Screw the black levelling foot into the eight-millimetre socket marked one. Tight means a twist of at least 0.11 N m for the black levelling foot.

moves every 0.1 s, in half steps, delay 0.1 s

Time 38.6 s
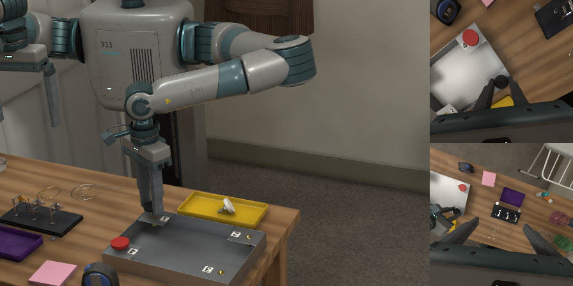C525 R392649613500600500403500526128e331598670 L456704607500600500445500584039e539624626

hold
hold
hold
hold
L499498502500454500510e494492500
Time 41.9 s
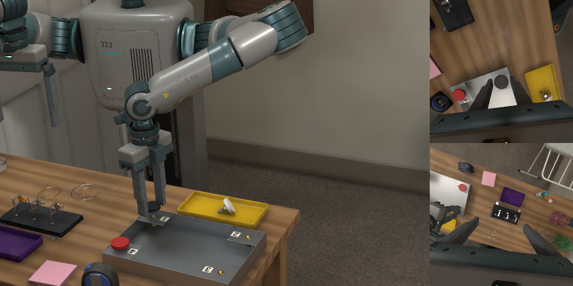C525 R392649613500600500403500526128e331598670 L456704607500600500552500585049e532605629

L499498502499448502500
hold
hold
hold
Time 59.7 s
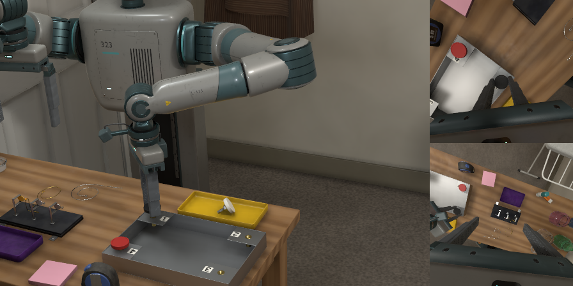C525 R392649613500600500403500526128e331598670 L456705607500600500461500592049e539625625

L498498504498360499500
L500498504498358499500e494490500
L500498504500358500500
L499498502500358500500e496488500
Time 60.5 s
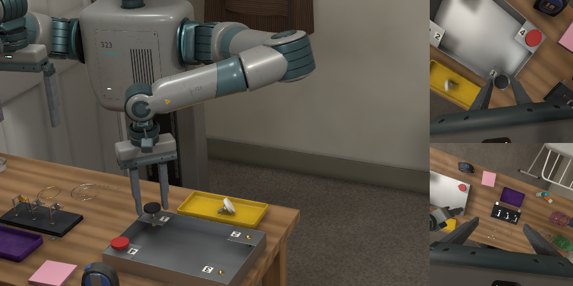C525 R392649613500600500403500526128e331598670 L456705608500600500409500459049e538621626

L499498502500356500500
L499498502498358499500
L499498502500358500500e491484501
L499498502500358500500
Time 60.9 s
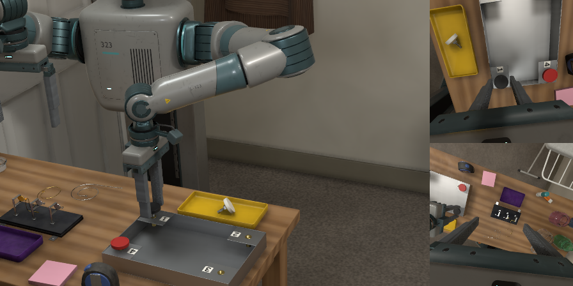C525 R392649613500600500403500526128e331598670 L456705607500600500469500405049e537618626

L499496502500358500500
L499496502500358500500
L499498502500358500500e491484501
L499498502500356500500
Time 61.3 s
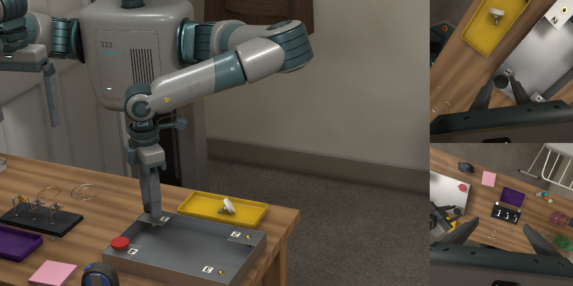C525 R392649613500600500403500526128e331598670 L456705607500600500549500413049e536615627

L499498502500356500500
L500498504500356500500e490482502
L500498504500358500500
L499498502500358500500
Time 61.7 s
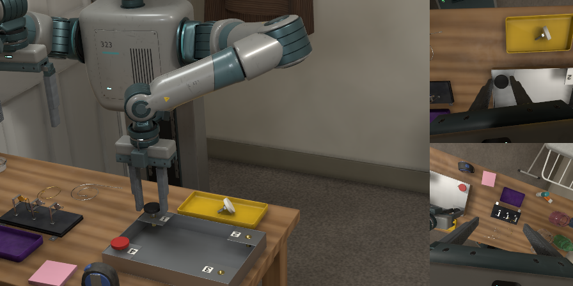C525 R392649613500600500403500526128e331598670 L456705607500600500598500478049e535612627

L499498502500358500500e488480502
L499498502500358500500
L499496502500358500500
L499498502498358499500e486478503
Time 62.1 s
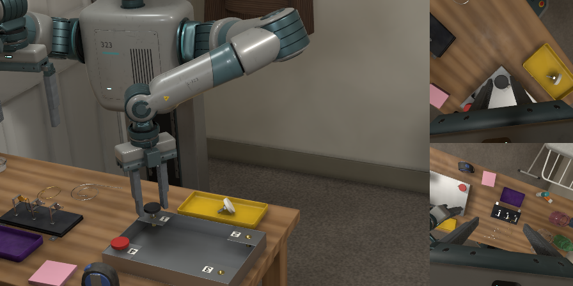C525 R392649613500600500403500526128e331598670 L456705607500600500582500557049e534609628

L499498502498364499500
L499498502497402501500
hold
hold
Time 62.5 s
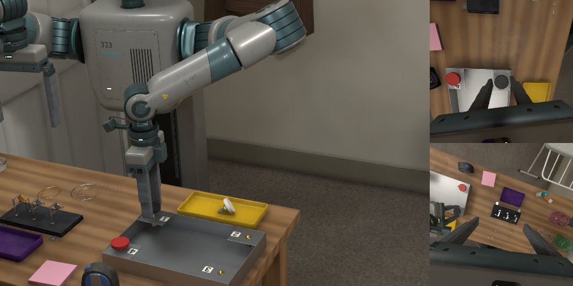C525 R392649613500600500403500526128e331598670 L456705607501600500519500598049e532605629

L499498502500496500500
hold
hold
L499498502500548500488e497506497
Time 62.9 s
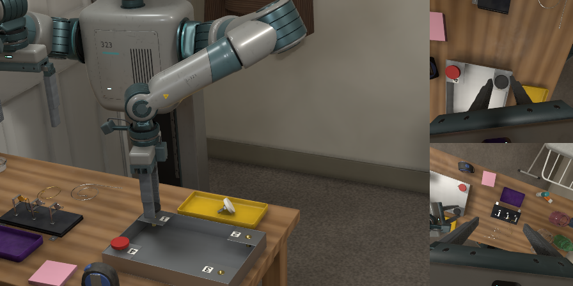C525 R392649613500600500403500526128e331598670 L456705607500600500511500599049e532605629

L501498503500594500500
L501498503500630500500
L501498503500640500500e508528492
L499498502500642500500
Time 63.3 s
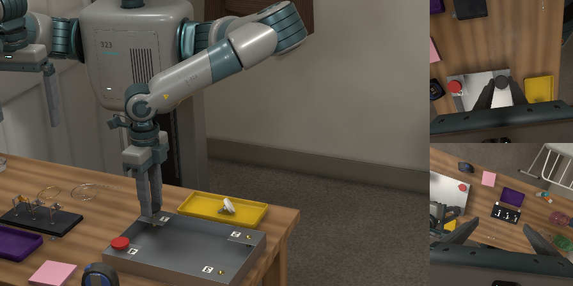C525 R392649613500600500403500526128e331598670 L456705608500600500550500586039e533607628

L499498502500642500500
L499498502500642500500e503526493
L499498502500644500500
L499498502500644500500e502520494
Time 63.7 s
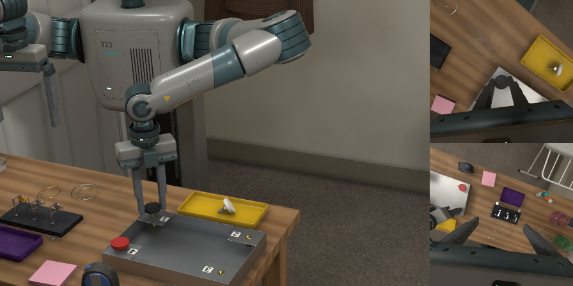C525 R392649613500600500403500526128e331598670 L456705608500600500598500522039e535611628

L499498502500644500500
L499498502498642499500e500516496
L499498502498642499500
L499498502498644499500
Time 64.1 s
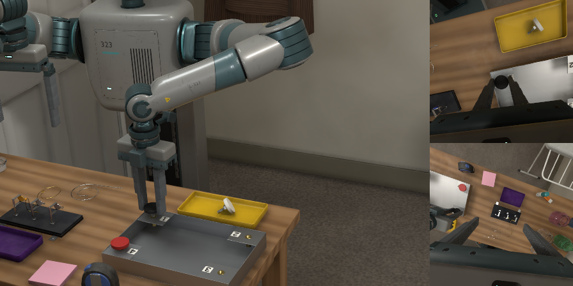C525 R392649613500600500403500526128e331598670 L456705608500600500582500442039e536614627

L499498502500644500500e502522494
L499498502500644500500
L499498502500644500500e500516496
L498498504500642500500
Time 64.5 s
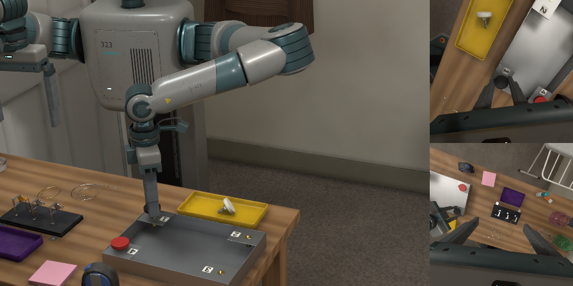C525 R392649613500600500403500526128e331598670 L457705607500600500512500401039e537617626

L498498504500642500500e495512496
L498498504500642500500
L498498504500644500500
L498498504500644500500e502518496
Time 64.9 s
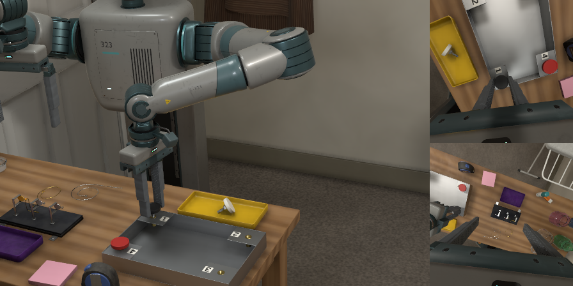C525 R392649613500600500403500526128e331598670 L457705607500600500435500424039e537619626

L498498504500644500500
L498498504500644500500e497512497
R498498504 L498498504500644500500
L498498504500644500500
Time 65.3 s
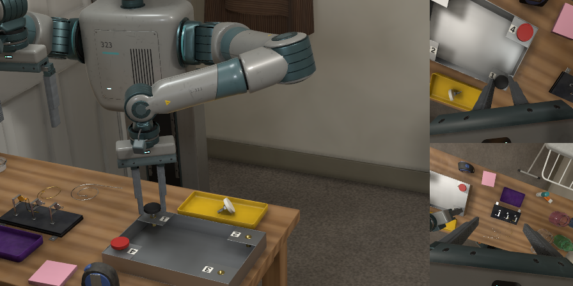C525 R392649613500600500403500526128e331598670 L456705607500600500400500498039e538622626

L498498504500642500500e497512497
L498498504500642500500
L500498504500636500500
L500498504500598500500
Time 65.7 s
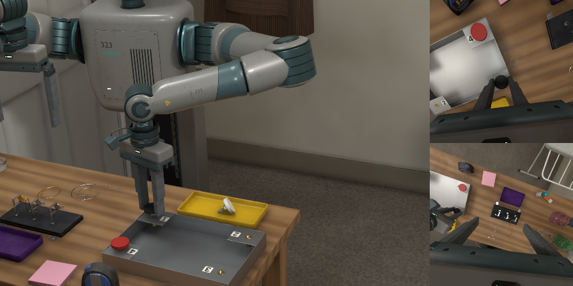C525 R392649613500600500403500526128e331598670 L456705607500600500431500572039e538624625

hold
hold
hold
hold
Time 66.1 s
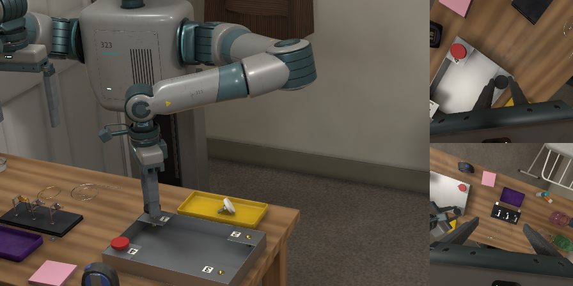C525 R392649613500600500403500526128e331598670 L456705607500600500468500595039e539626625

L501498503500454500510e492490499
L501498503500408500500
L499496502500370500500
L499498502500360500500e492490499
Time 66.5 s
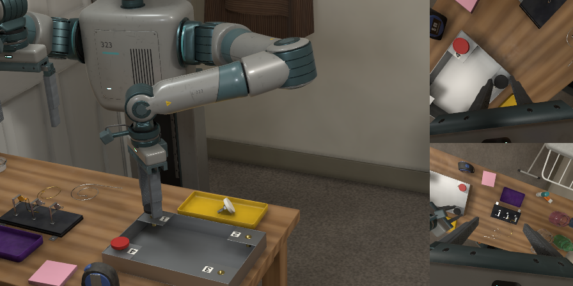C525 R392649613500600500403500526128e331598670 L456705608500600500449500586049e539624626

L499498502500358500500
L499498502500358500500
L499498502500356500500e492490499
L499498502500356500500
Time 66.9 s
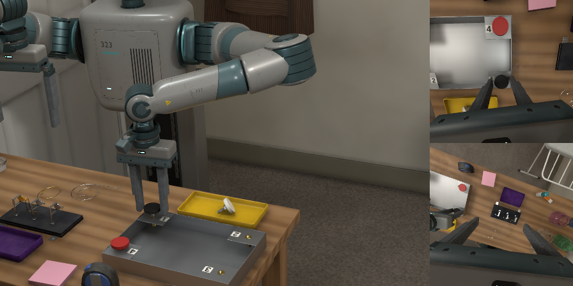C525 R392649613500600500403500526128e331598670 L457705608500600500402500522049e538623626

L499496502500356500500e491484501
L499498502500358500500
L499498502500358500500
L499498502500358500500e494488500
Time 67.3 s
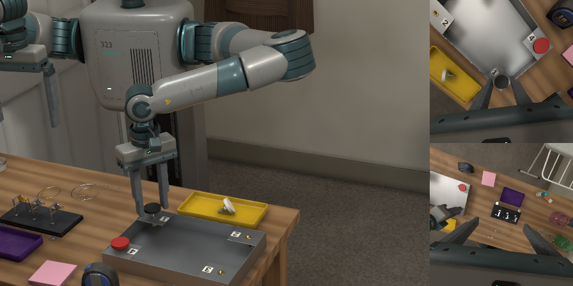C525 R392649613500600500403500526128e331598670 L456705607500600500419500442049e538620626

L499498502500356500500
L499496502500356500500e491482501
L498498504500356500500
L499498502500358500500e491484501
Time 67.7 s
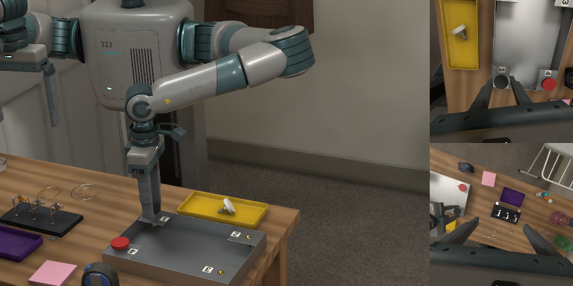C525 R392649613500600500403500526128e331598670 L456705607500600500488500401049e537618626

L499498502500358500500
L499498502500358500500e491484501
L499498502500356500500
L499498502500356500500e488480502
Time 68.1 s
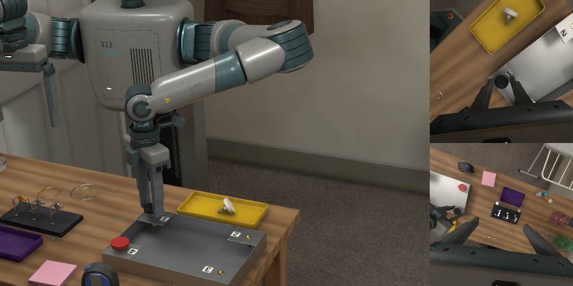C525 R392649613500600500403500526128e331598670 L456705607500600500565500424049e536615627

L499498502500356500500
L498498504500358500500
L498498504500358500500e487480501
L501496503500358500500
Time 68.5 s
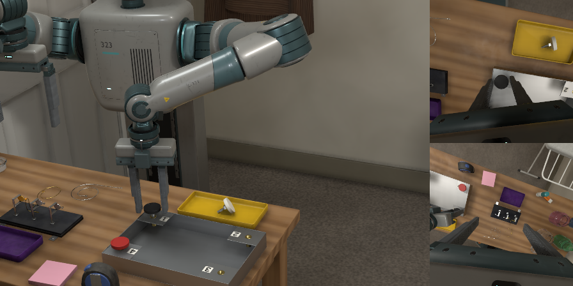C525 R392649613500600500403500526128e331598670 L456705607500600500600500498049e535612627

L501496503500356500500
L499498502500356500500e488482502
L499498502500356500500
L499498502500366500500e486478503
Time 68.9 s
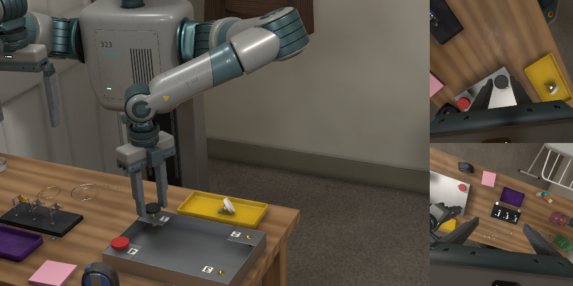C525 R392649613500600500403500526128e331598670 L456705608500600500569500573049e534608628

L499498502499404502500
hold
L500498504500482500500
hold
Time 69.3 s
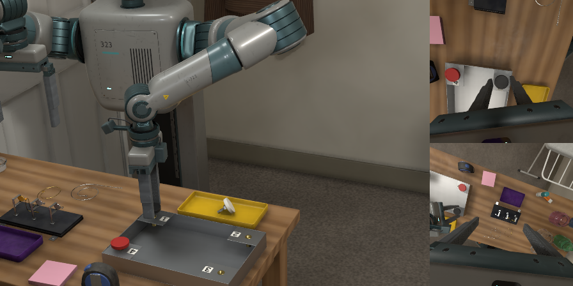C525 R392649613500600500403500526128e331598670 L456705607500600500514500599049e532605629

L499498502
hold
L499498502498526499488
L499498502498570499500
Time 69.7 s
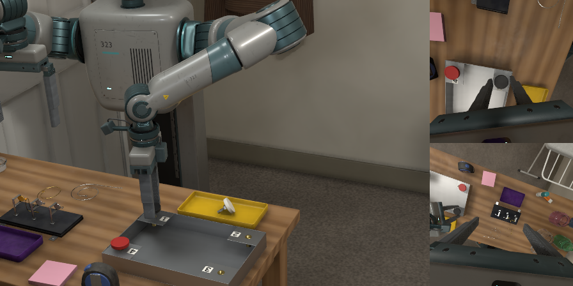C525 R392649613500600500403500526128e331598670 L456705607500600500512500599049e532605629

L499498502500610500500e505522493
L499498502500632500500
L499498502500640500500e507522494
L499498502500642500500
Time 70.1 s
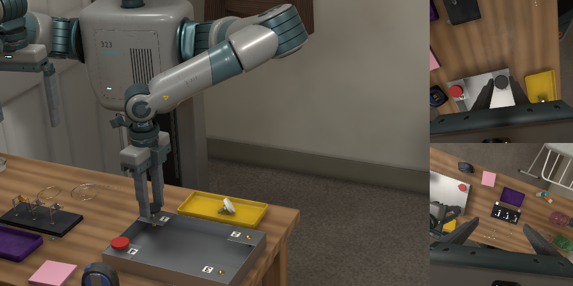C525 R392649613500600500403500526128e331598670 L456705608500600500559500581039e533608628

L499498502500642500500
L499498502500642500500e502522494
L499498502500642500500
L499498502500644500500
